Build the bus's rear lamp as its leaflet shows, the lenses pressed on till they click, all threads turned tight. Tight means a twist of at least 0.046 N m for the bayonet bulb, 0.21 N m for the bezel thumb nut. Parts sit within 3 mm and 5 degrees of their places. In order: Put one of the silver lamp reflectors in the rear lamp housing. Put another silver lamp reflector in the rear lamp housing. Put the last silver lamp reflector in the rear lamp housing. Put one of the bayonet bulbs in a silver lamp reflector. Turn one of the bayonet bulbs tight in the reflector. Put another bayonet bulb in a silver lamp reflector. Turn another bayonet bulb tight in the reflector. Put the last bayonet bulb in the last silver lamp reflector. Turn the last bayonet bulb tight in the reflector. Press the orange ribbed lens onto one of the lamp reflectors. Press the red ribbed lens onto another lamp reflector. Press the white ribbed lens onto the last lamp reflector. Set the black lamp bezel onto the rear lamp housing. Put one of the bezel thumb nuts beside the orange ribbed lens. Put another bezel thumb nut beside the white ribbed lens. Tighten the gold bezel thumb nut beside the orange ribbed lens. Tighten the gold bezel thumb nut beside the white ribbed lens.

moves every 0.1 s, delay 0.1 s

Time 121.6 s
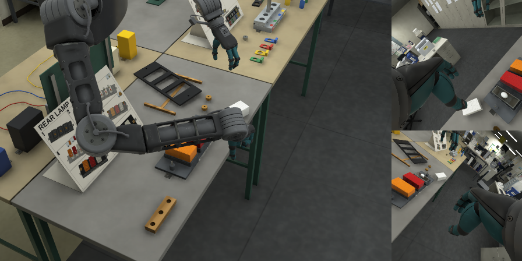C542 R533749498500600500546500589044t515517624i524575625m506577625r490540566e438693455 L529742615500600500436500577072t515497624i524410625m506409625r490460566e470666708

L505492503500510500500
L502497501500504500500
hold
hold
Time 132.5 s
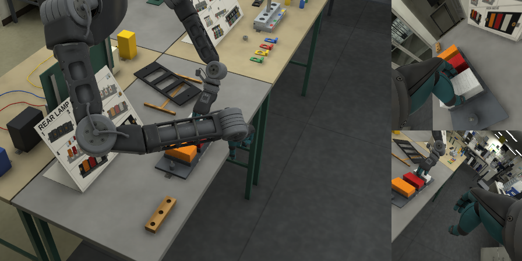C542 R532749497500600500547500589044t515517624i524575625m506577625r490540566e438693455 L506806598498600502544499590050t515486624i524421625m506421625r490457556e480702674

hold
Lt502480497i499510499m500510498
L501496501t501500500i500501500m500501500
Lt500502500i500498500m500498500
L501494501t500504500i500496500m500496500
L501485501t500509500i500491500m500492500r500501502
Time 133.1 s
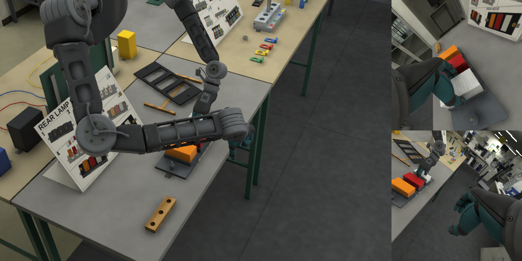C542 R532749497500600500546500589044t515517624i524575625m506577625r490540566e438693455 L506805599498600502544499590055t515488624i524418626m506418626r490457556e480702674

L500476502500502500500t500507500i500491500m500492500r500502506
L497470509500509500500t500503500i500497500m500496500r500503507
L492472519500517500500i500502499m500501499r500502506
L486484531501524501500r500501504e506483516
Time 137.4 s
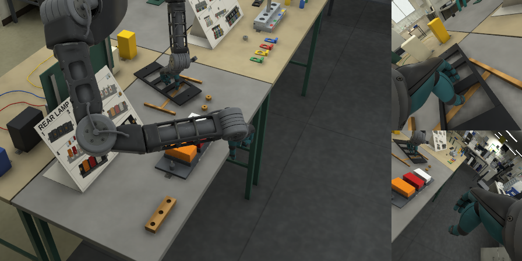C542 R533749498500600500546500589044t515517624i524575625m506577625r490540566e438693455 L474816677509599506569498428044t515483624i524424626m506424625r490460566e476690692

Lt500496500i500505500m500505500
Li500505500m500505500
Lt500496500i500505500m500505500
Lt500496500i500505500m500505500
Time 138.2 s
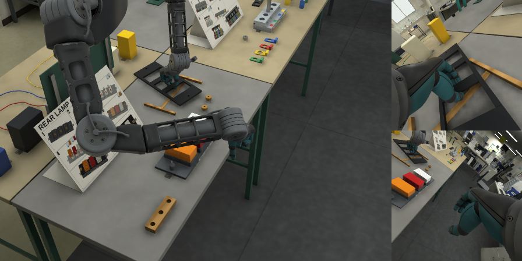C542 R532749498500600500546500589044t515517624i524575625m506577625r490540566e438693455 L474816677509599506569498428024t515475625i524436626m506436626r490460566e476690692

Lt501494499i499504499m500503499
Lt502480494i498510497m499508496r500500497
Lt503468488i498517494m499514492
Lt504466486i498518493m499516492r500500497
L500494500t504466486i497519493m499517492r500500497
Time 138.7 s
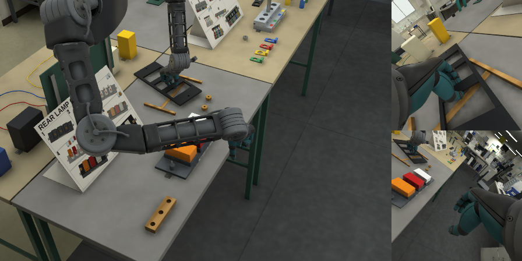C542 R532749498500600500546500589044t515517624i524575625m506577625r490540566e438693455 L474816677509599506569498428021t515473624i524437625m506437625r490460563e476690692

L500481501i497519493
L505470498500496500500r500500497
L513465493500489500500r500499497
L525468484499483501500
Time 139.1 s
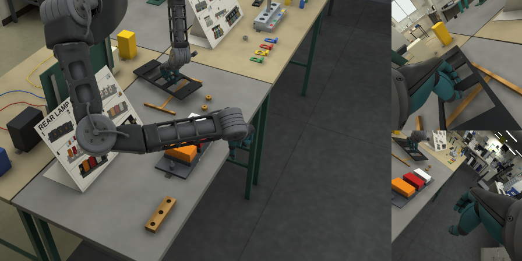C542 R532749498500600500546500589044t515517624i524575625m506577625r490540566e438693455 L476806676509599506573497432021t515472624i524436626m505436625r490459560e476683697

L536477476499478502500t503467487r500499497
L543486470499475502500
L544491466499472501500
L540491463499471501500r500499499
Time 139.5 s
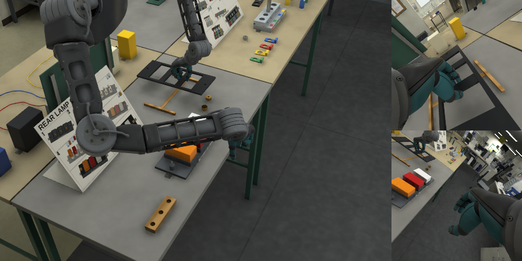C542 R533749497500600500547500589044t515517624i524575625m506577625r490540566e438693455 L492799665506600507592498461021t515472624i524437626m505436625r490458557e481682694

L536491461499471501500
L531491459499471501500
L526491458498470501500
L520491456498470501500e509506487
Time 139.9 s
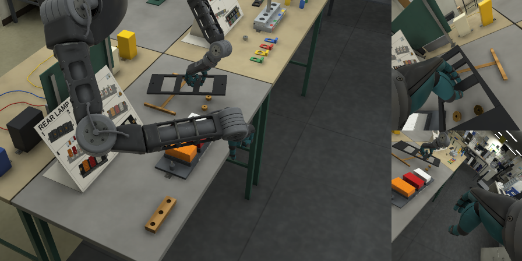C542 R533749497500600500546500589044t515517624i524575625m506577625r490540566e438693455 L505795648502600506600498502021t515472624i524437626m505436625r490457556e486687687

L516491455498471501500
L512491453498471500500
L508491452498470500500
L502491450498470500500
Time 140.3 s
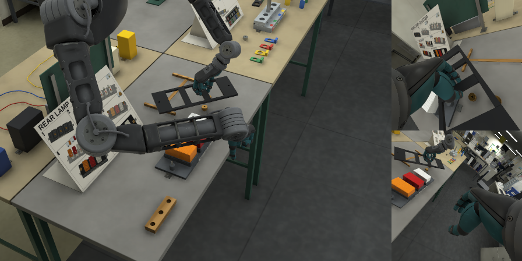C542 R533749498500600500546500589044t515517624i524575625m506577625r490540566e438693455 L510792629499600504590499543021t514472624i524437626m505436625r490457556e487689684

L497491448498471499500
L491491447498472499500e495505500
L486492446498472499500e495505499
L484497449498474499500
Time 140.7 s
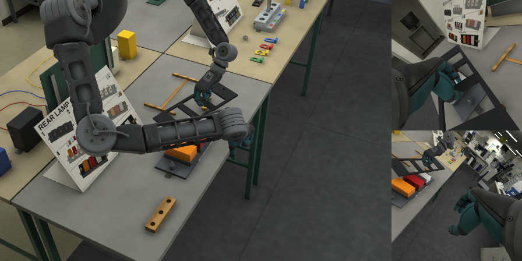C542 R532749498500600500546500589044t515517624i524575625m506577625r490540566e438693455 L508789608499600502566499575021t514472624i524437626m505436625r490457556e486692683

L484505454498478499500
L488514467498484499500
L494519483499490499500
L498518497499495500500
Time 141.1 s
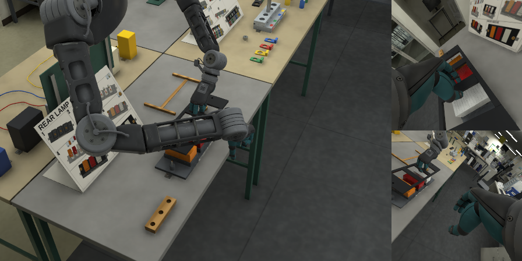C542 R532749497500600500546500589044t515517624i524575625m506577625r490540566e438693455 L504794594500600500545500589021t514472624i524437626m505436625r490457556e483697679

L500510501
L500504501
hold
hold
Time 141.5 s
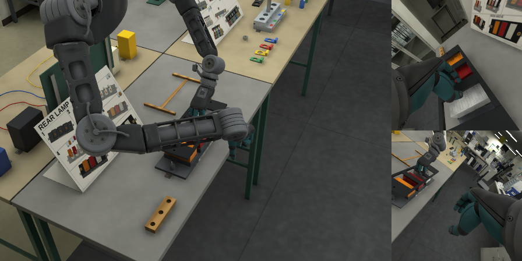C542 R533749498500600500546500589044t515517624i524575625m506577625r490540566e438693455 L503797594500600500544500590021t514472624i524437626m505436625r490457556e482698678

hold
L500504499499500502500
L500508497497499504500
L500510497
L500508499
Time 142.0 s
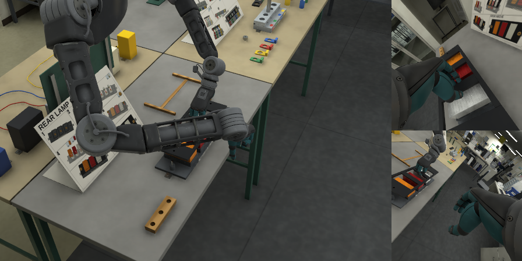C542 R532749497500600500546500589044t515517624i524575625m506577625r490540566e438693455 L503799593497600497543504590021t514472624i524437626m505436625r490457556e482700675

L500505500500500501500
Li497521492
hold
hold
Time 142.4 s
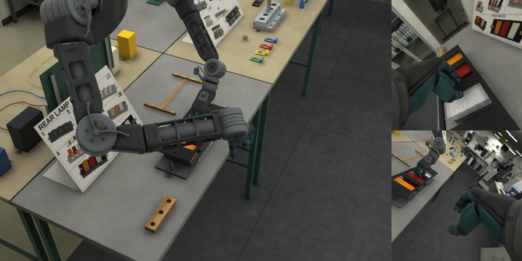C542 R533749498500600500546500589044t515517624i524575625m506577625r490540566e438693455 L504800593496600497543504590021t515472624i525437626m505436625r490457556e482701675

L499503501499500500500
Le487510499
L500503500e477516497
Le473518494
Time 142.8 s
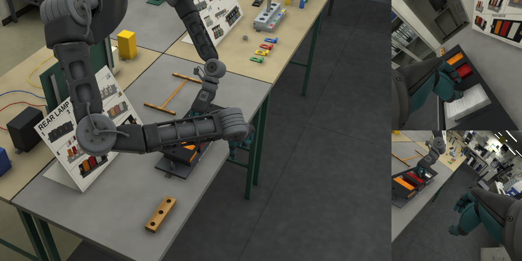C542 R533749498500600500546500589044t515517624i524575625m506577625r490540566e438693455 L504800593496600497543504590020t515472624i526437626m505436625r490457556e478704674

Le474517492
Le473517491
Le473517489
Le473517486
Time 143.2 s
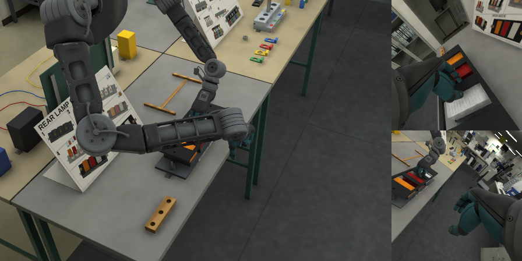C542 R533749498500600500546500589044t515517624i524575625m506577625r490540566e438693455 L504800593496600497543504590020t515472624i526437626m505436625r490457556e467710671

Le473516483
L500502501e473515481
Le474514479
Le475514476
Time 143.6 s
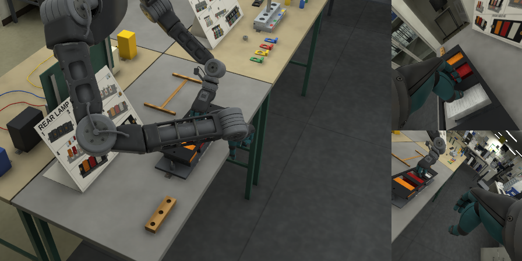C542 R533749497500600500547500589044t515517624i524575625m506577625r490540566e438693455 L503800593496600497544505590020t515472624i526437626m505436625r490457556e457716664

Le476512474
Li495521491e479510475
hold
L500503501500500500500
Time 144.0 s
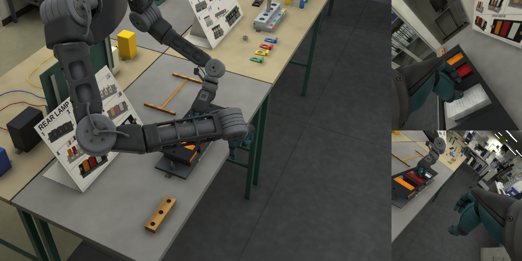C542 R533749498500600500546500589044t515517624i524575625m506577625r490540566e438693455 L503800593496600497544505590020t515472624i525437626m505436625r490457556e449720656

hold
hold
R490508507500494499500t500490500i500511500m500510500 Lt501479494i497513496m501511496
R479516516500487498500t500486500i500515500m500514500 L500500501t500496499i500502499m500502499
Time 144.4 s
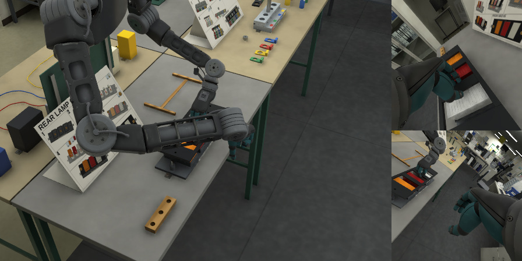C542 R532749498500600500546500589045t515517624i524576625m506577625r490540566e437694455 L503800593496600497543504590020t515472624i524437626m505436625r490457556e449720656

R469523524499479498500 L500490501t500502500i500498500m500498500
R466525526499474497500 L500479502500498501500t500504500i501497500m499496500
R466526527499470497500 L503471503501490502500t500507500i500492500m499493500r500501501
R467526526500470496500 L503473506502481504500t500518500i500481500m500481500r500501505e481499506
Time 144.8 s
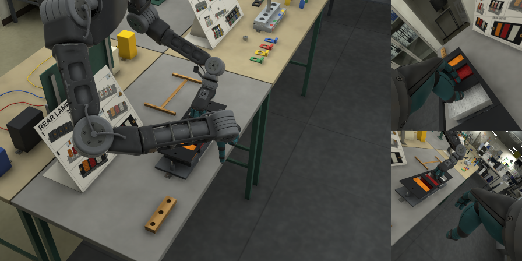C542 R520758507504600499517500599072t515503624i524590625m506590625r490540566e434696456 L504795593495600497541504591027t515475624i524434626m505433626r490457556e447719658

R469524524500470496500 L507482513503475506500t500522500i500477499m501477499r500502506
R469522522500470496500 L510491519503473506500t500516500m501482499r500502506
R471522522501469497500 L513498522502473506500r500501505
R471522522501470497500 L512502522501472507500
